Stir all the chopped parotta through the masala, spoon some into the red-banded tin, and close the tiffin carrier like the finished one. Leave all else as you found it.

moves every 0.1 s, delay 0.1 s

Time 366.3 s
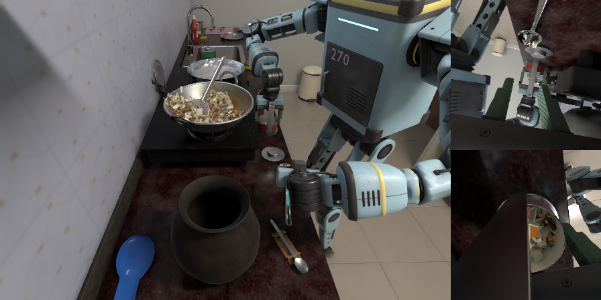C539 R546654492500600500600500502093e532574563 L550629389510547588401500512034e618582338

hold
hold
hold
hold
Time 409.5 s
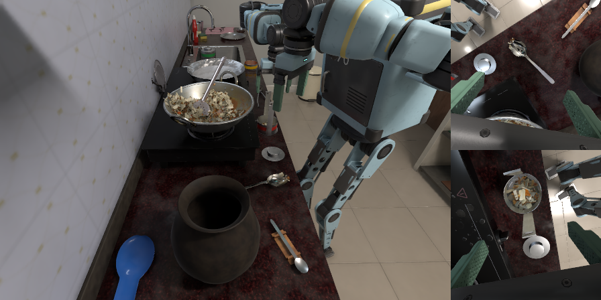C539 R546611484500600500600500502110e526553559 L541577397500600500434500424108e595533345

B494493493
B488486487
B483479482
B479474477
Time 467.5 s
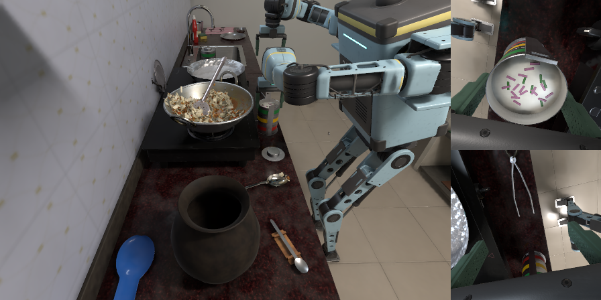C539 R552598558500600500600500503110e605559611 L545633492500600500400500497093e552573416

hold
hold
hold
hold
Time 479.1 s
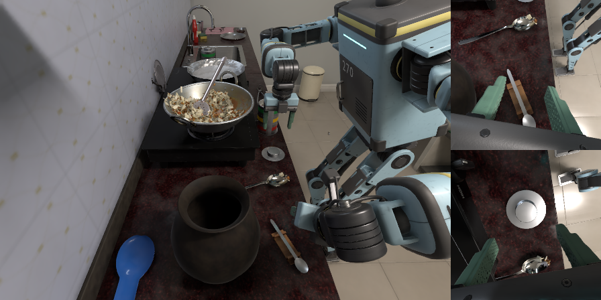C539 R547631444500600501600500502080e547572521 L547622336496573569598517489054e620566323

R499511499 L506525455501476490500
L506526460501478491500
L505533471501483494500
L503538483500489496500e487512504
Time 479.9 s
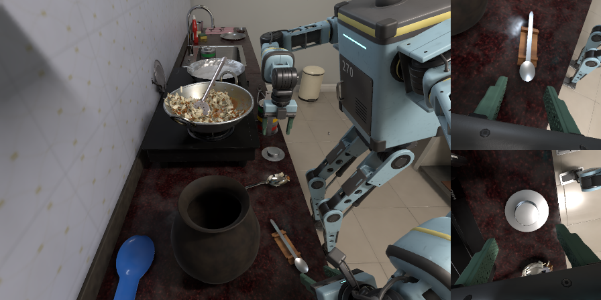C539 R546635444499600500600501502080e548576521 L550645315479573565595500531051e614574325

hold
hold
hold
hold
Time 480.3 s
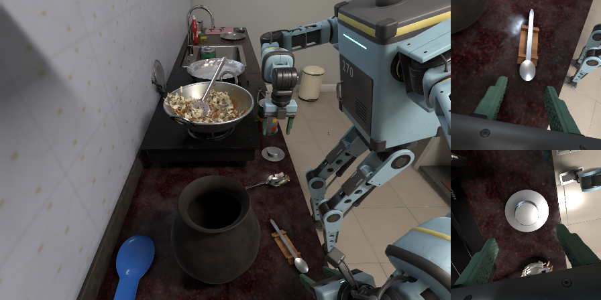C539 R546635444499600500600501502080e548576521 L550646315479573565595500531051e614574325

hold
hold
hold
hold
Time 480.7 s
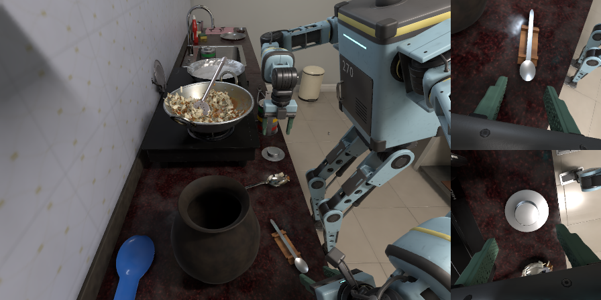C539 R546635444499600500600501502080e548576521 L550646315479573565595500531051e614574325

hold
hold
hold
hold
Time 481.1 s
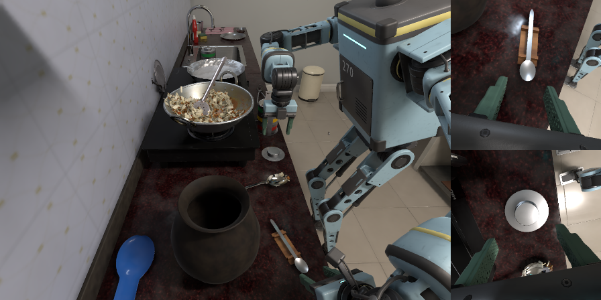C539 R546635444499600500600501502080e548576521 L550646315479573565595500531051e614574325

hold
hold
hold
hold
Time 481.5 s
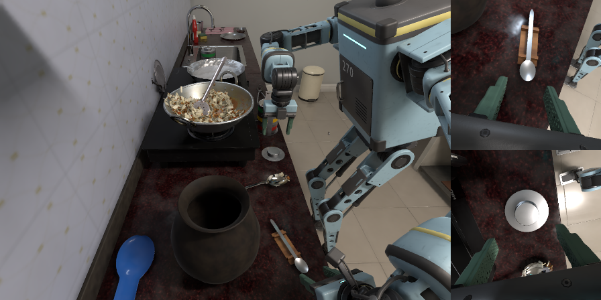C539 R546635444499600500600501502080e548576521 L550646315479573565595500531051e614574325

hold
hold
hold
hold
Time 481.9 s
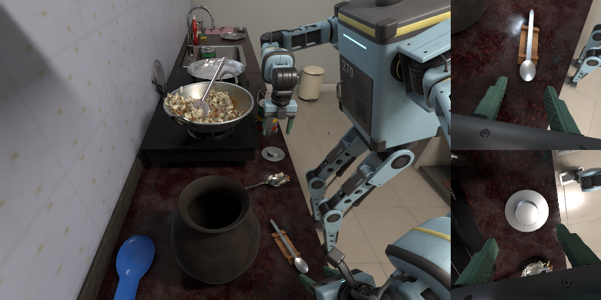C539 R546635444499600500600501502080e548576521 L550646315479573565595500531051e614574325

hold
hold
hold
hold
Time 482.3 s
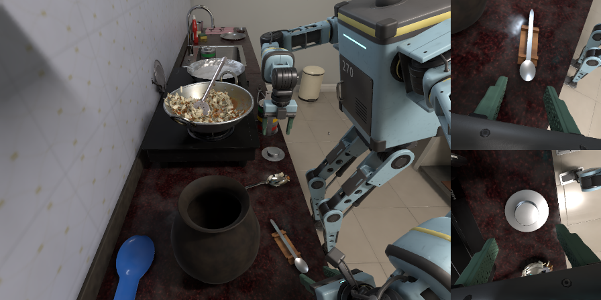C539 R546635444499600500600501502080e548576521 L550646315479573565595500531051e614574325

hold
hold
hold
hold
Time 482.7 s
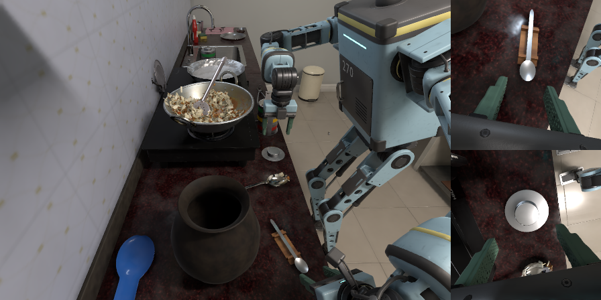C539 R546635444499600500600501502080e548576521 L550646315479573565595500531051e614574325

hold
hold
hold
hold
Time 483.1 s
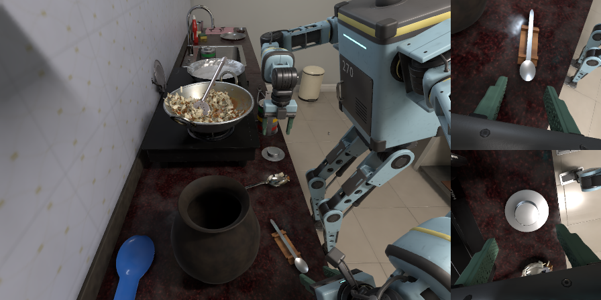C539 R546635444499600500600501502080e548576521 L550646315479573565595500531051e614574325

hold
hold
hold
hold
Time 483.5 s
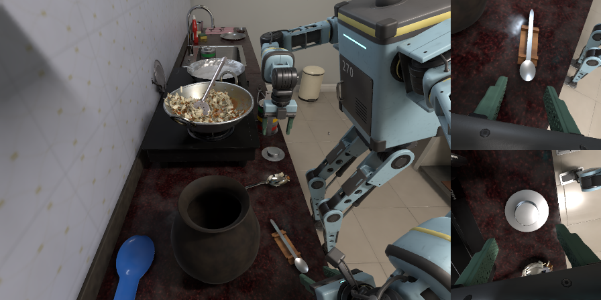C539 R546635444499600500600501502080e548576521 L550646315479573565595500531051e614574325

hold
hold
hold
hold
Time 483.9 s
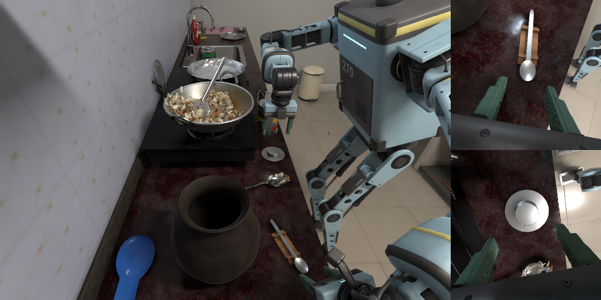C539 R546635444499600500600501502080e548576521 L550646315479573565595500531051e614574325

hold
hold
hold
hold
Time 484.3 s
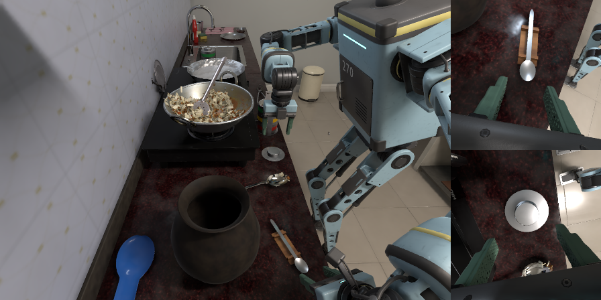C539 R546635444499600500600501502080e548576521 L550646315479573565595500531051e614574325

hold
hold
hold
hold
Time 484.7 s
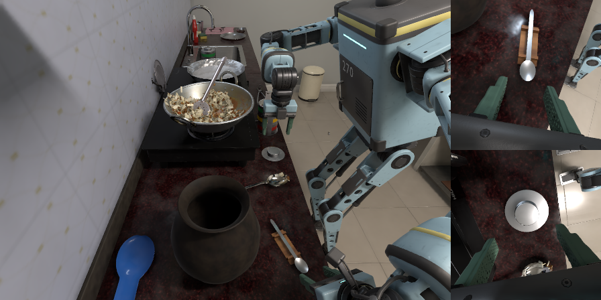C539 R546635444499600500600501502080e548576521 L550646315479573565595500531051e614574325

hold
hold
hold
hold
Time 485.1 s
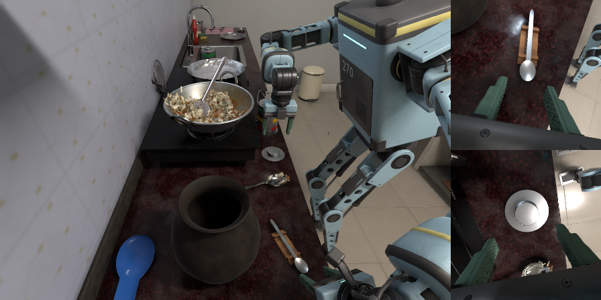C539 R546635444499600500600501502080e548576521 L550646315479573565595500531051e614574325

hold
hold
hold
hold
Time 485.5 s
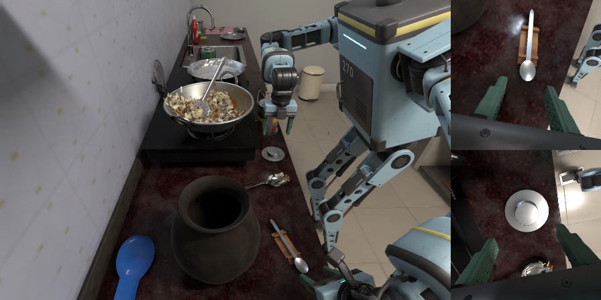C539 R546635444499600500600501502080e548576521 L550646315479573565595500531051e614574325

hold
hold
hold
hold
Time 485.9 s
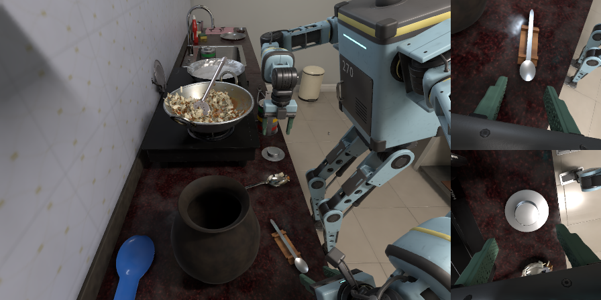C539 R546635444499600500600501502080e548576521 L550646315479573565595500531051e614574325

R500507500 L499504505
R500516501 L498509511500499500500
R501525501 L498512514
R501531502500500500496 L498513514500499500500
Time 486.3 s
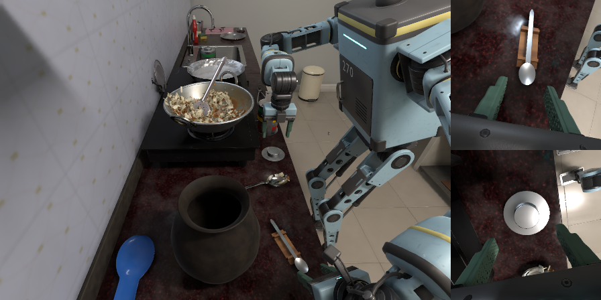C539 R546640444500600500600500502080e548577521 L550648318478573565595500531051e615574325

R501531502 L498513512
R500527501500500500494 L497510510500499500500
R500524500 L498505506
R500522500500500500494 L500502502
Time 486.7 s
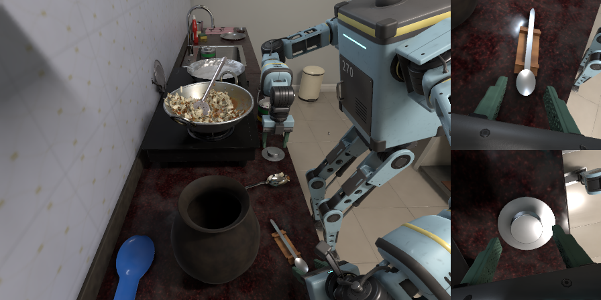C539 R547653445500600500600500502070e550584520 L549653323478573564595500533051e616575325

R500519500
R500515500
R500508500
R499502500
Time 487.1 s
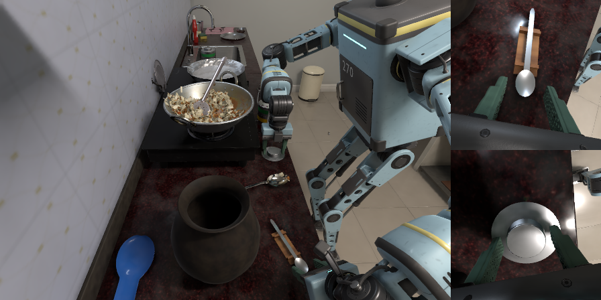C539 R547660445500600500600500502064e551588520 L549654323478573564595500533051e616575325

hold
R500500500500500500494
hold
R500500500500500500494
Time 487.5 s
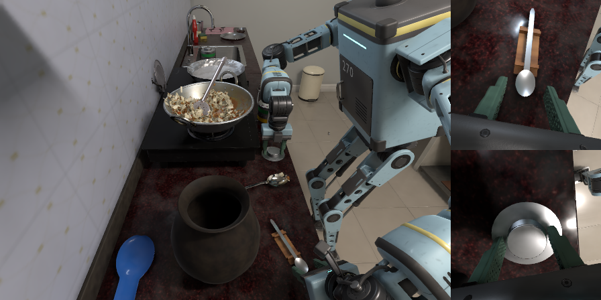C539 R547660445500600500600500502058e551589520 L549653323478573564595500533051e616575325

hold
R500500500500500500494
hold
R500500500500500500494
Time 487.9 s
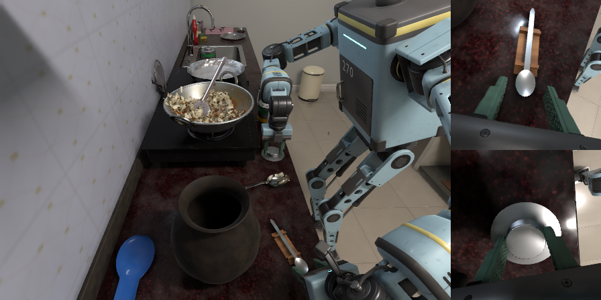C539 R547660445500600500600500502050e551589520 L549653323478573564595500533051e616575325

hold
R500495500500500500494
R500487500
R500477500
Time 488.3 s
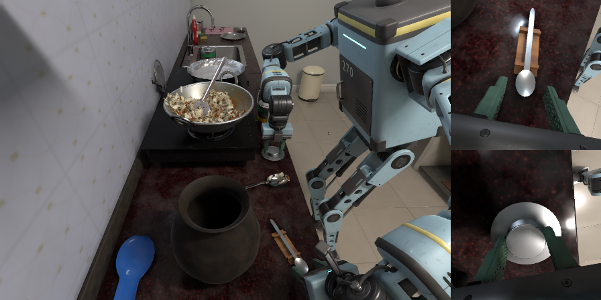C539 R547659445500600500600500502049e551588520 L549654323478573564595500533051e616575325

R500468500
R500464500
R501463500
R501467500
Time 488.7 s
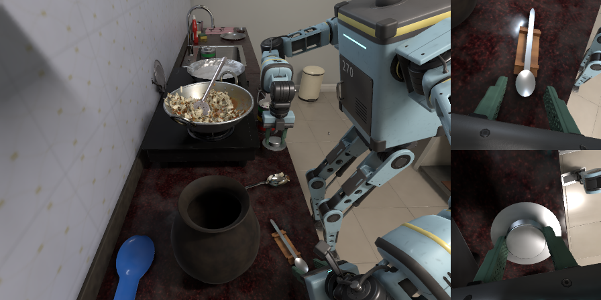C539 R547645445500600500600500502049e549582521 L549653323478573564595500533051e616575325

R500476500
R500486500
R499493500
hold
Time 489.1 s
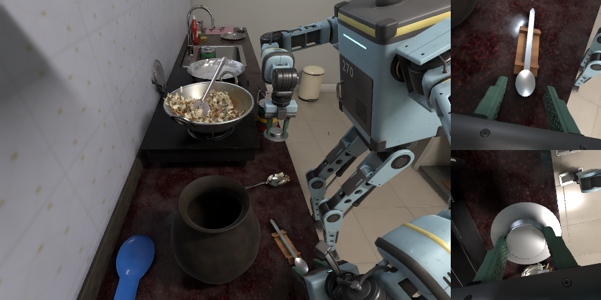C539 R547635445500600500600500502049e548576521 L549654323478573564595500533051e616575325

hold
hold
hold
hold
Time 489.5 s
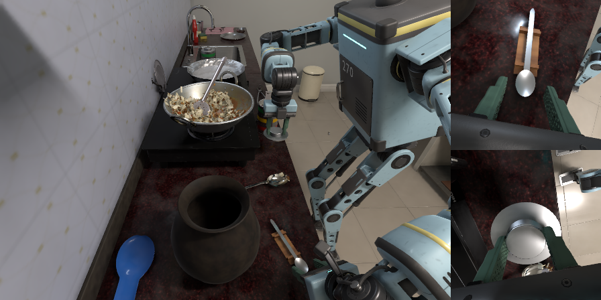C539 R547635445500600500600500502049e548576521 L549654323478573564595500533051e616575325

hold
hold
hold
hold
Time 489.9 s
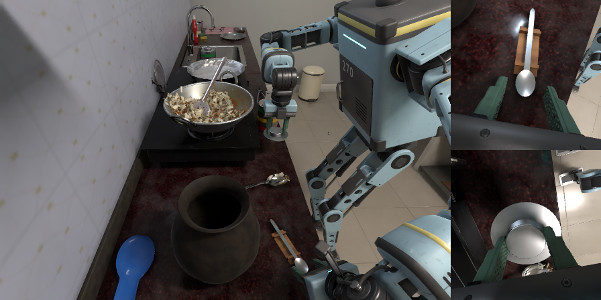C539 R547635445500600500600500502049e548576521 L549653323478573564595500533051e616575325

hold
hold
hold
hold
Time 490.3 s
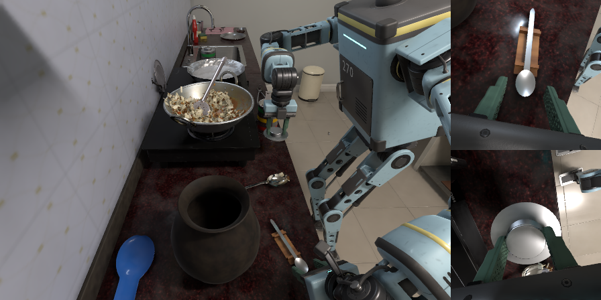C539 R547635445500600500600500502049e548576521 L549653323478573564595500533051e616575325

hold
hold
hold
hold
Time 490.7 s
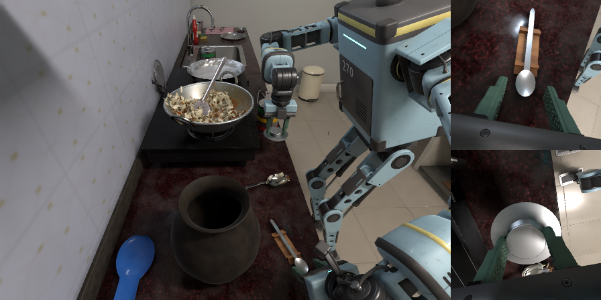C539 R547635445500600500600500502049e548576521 L549653323478573564595500533051e616575325

hold
hold
hold
hold
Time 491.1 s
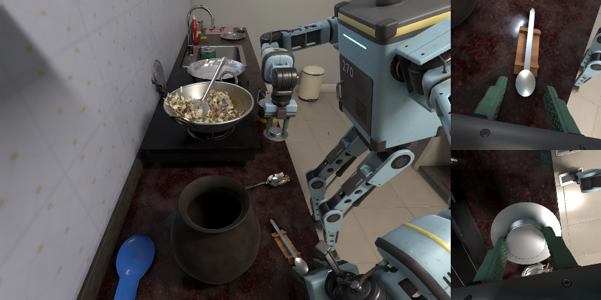C539 R547635445500600500600500502049e548576521 L549653323478573564595500533051e616575325

hold
hold
hold
hold
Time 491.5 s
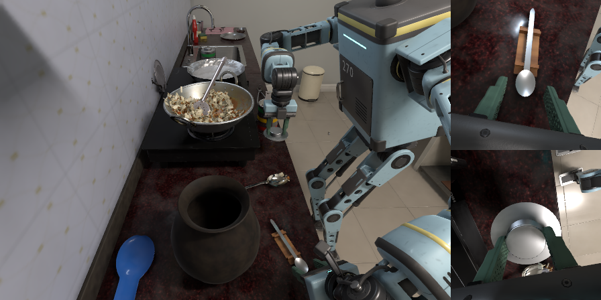C539 R547635445500600500600500502049e548576521 L549653323478573564595500533051e616575325

hold
hold
hold
R500499500 L500501501500500500497
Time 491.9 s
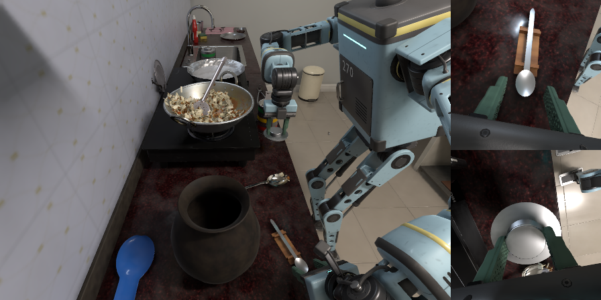C539 R547635445500600500600500502049e548576521 L549653323478573564595500533051e616575325

R500492501 L499503504
R500482502 L498507506500500500496
R500469503 L497509508
R500459504e496475505 L497510509
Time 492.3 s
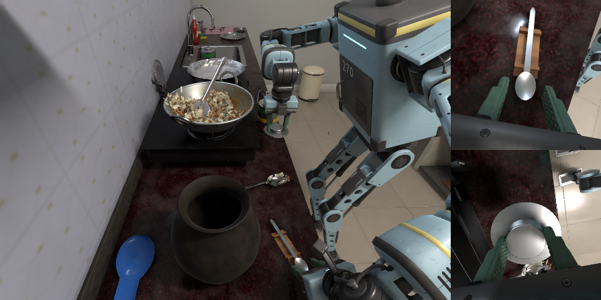C539 R547630446500600500600500502049e547574522 L548656325478573564595500533046e615576326

R501455511 L497509509
R501458520 L498508507500500500494
R500468532 L499504504
R499481542 L500501501500500500494
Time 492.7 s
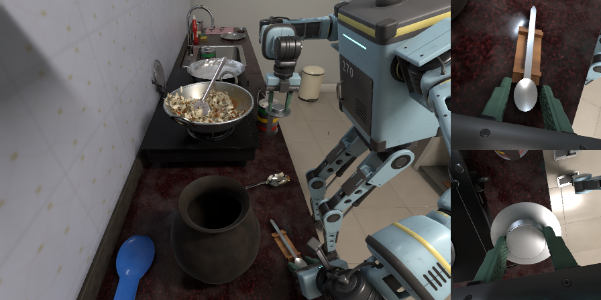C539 R547611452499600500600501502049e546563527 L547659328478573565595500533040e614578326

R499491548
R500497551500499499500 L500500500500500500494
R500500550
R500501548 L500500500500500500494
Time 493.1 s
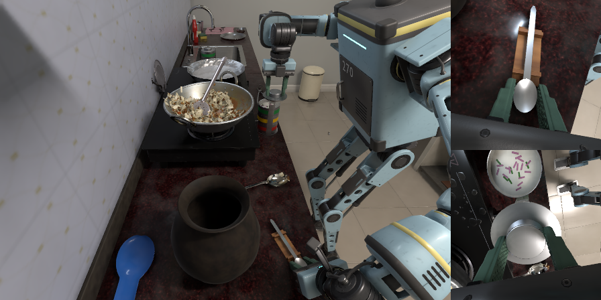C539 R547608473500600500600500503049e547562547 L547659328478573565595500533029e614578326

R500506540
R500511530 L500500500500500500494
R499514520
R499514512
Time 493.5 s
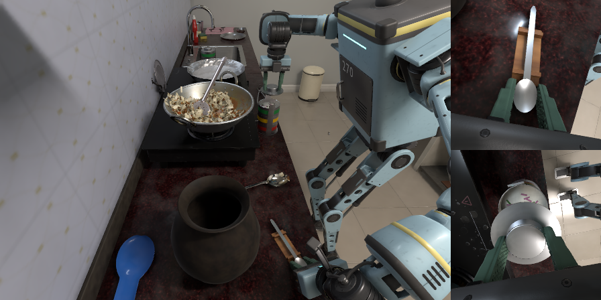C539 R547611490500600500600500503049e552564565 L547659328478573565595500533028e614578326

R500509505
L500498500
R500500500 L500491500
L500482499
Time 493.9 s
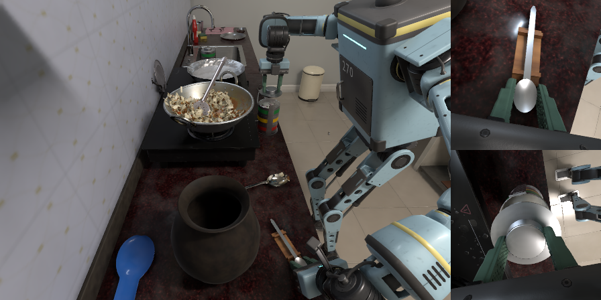C539 R547614492500600500600500503049e554566568 L547659328478573565595500533028e614578326

L500471500
L500465500
L500469500
L500479500
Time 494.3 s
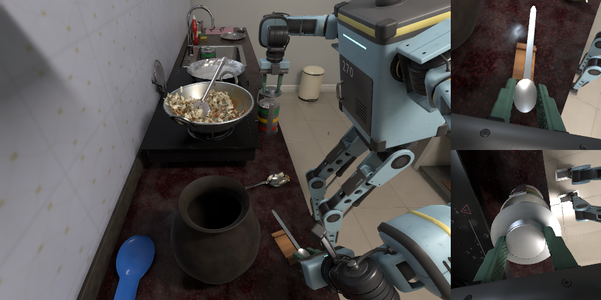C539 R546614492500600500600500503049e554566568 L547646328478573564594500533028e619572324

R500500500 L499489500500500500500
hold
hold
hold
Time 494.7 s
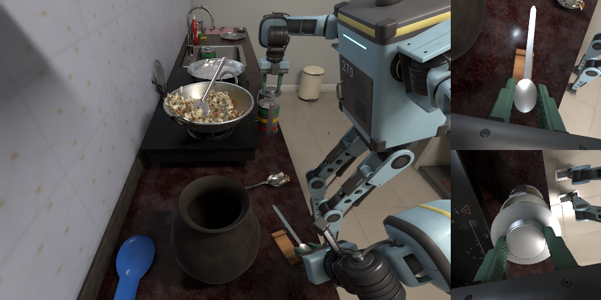C539 R546614492500600500600500503049e554566568 L547642328478573564595500533028e621569323

hold
hold
hold
hold
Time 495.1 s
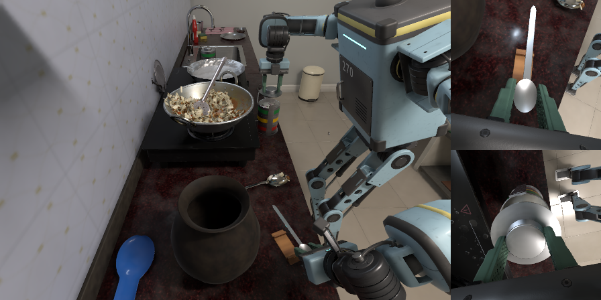C539 R546614492500600500600500503049e554566568 L547642328478573564595500533028e621569323

hold
hold
hold
hold
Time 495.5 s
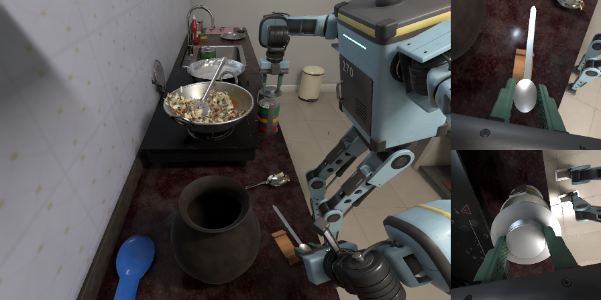C539 R546614492500600500600500503049e554566568 L547642328478573564595500533028e621569323

hold
hold
hold
hold
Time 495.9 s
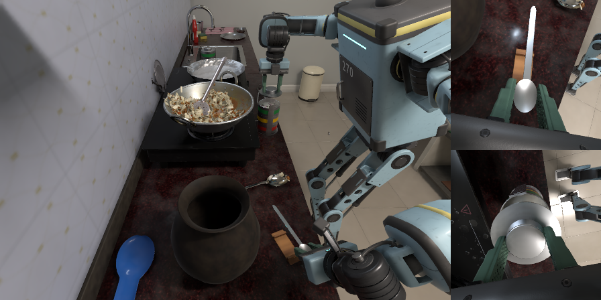C539 R546614492500600500600500503049e554566568 L547642328478573564595500533028e621569323

hold
hold
hold
hold
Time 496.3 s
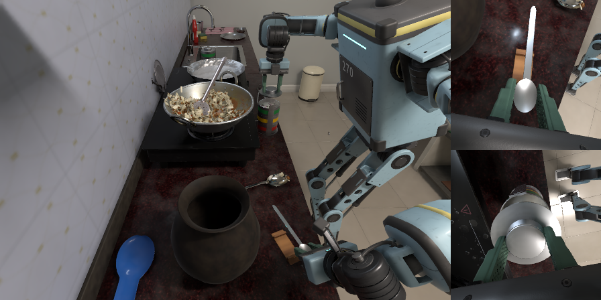C539 R546614492500600500600500503049e554566568 L547642328478573564595500533028e621569323

hold
hold
hold
hold
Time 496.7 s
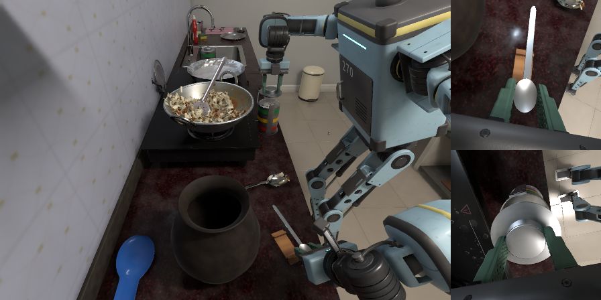C539 R546614492500600500600500503049e554566568 L547642328478573564595500533028e621569323

hold
hold
hold
hold
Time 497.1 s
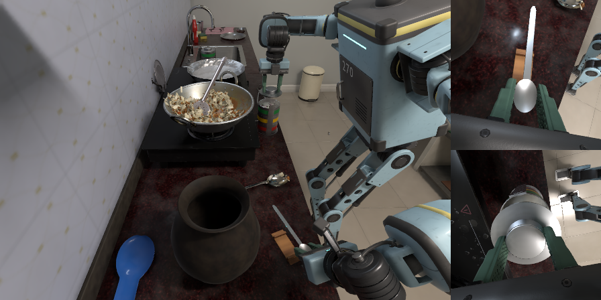C539 R546614492500600500600500503049e554566568 L547642328478573564595500533028e621569323

hold
hold
hold
hold
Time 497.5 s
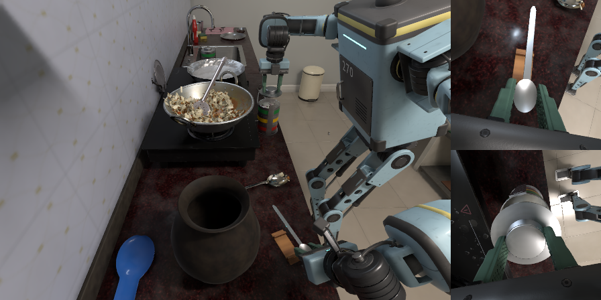C539 R546614492500600500600500503049e554566568 L547642328478573564595500533028e621569323

hold
hold
hold
hold
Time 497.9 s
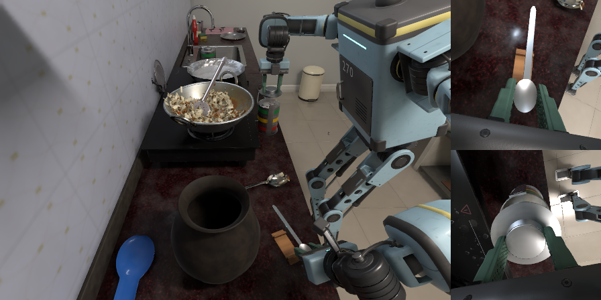C539 R546614492500600500600500503049e554566568 L547642328478573564595500533028e621569323

hold
hold
hold
hold
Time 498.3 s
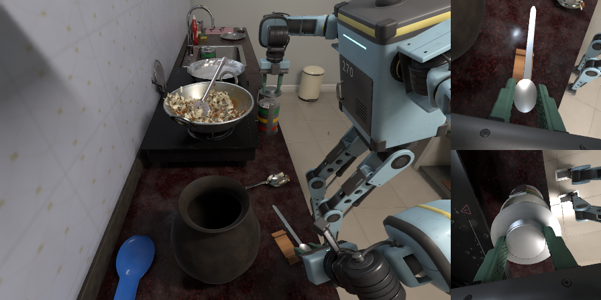C539 R546614492500600500600500503049e554566568 L547642328478573564595500533028e621569323

hold
hold
hold
hold
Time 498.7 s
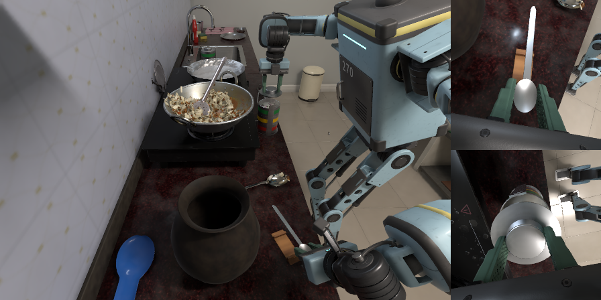C539 R546614492500600500600500503049e554566568 L547642328478573564595500533028e621569323

hold
hold
hold
hold
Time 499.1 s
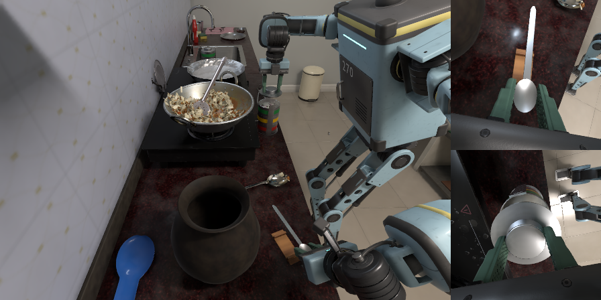C539 R546614492500600500600500503049e554566568 L547642328478573564595500533028e621569323

hold
hold
hold
hold
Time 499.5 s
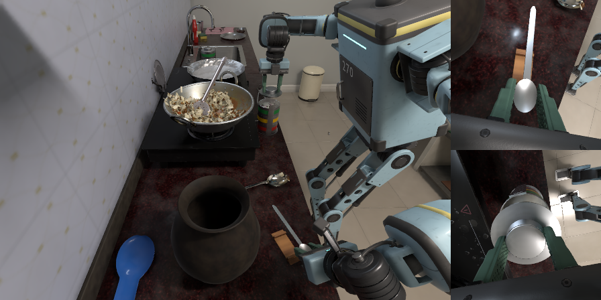C539 R546614492500600500600500503049e554566568 L547642328478573564595500533028e621569323

hold
hold
hold
hold
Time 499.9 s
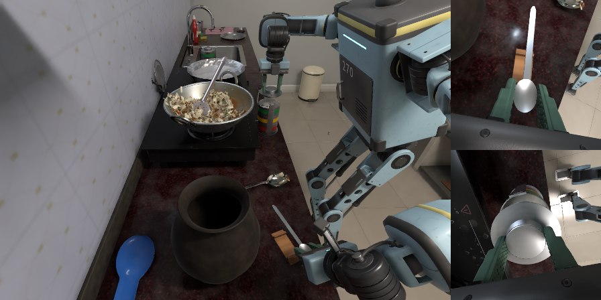C539 R546614492500600500600500503049e554566568 L547642328478573564595500533028e621569323

hold
hold
hold
hold
